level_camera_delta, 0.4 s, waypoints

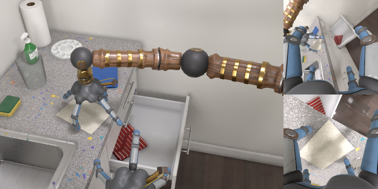R -219 950 880, 1 100 0, -53 0 -85, 162, tips 0 -91 179, 146 0 157, 0 90 179, -146 0 157. L -36 819 524, 1 50 86, 99 10 -8, 195, tips 0 110 179, 110 0 179, 0 -110 179, -110 0 179. Camera 1418, -1 69 72, 100 1 0

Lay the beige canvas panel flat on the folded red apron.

R501518499499502500498t500501500i500500501m500499500r499500500 L500500500500500500500
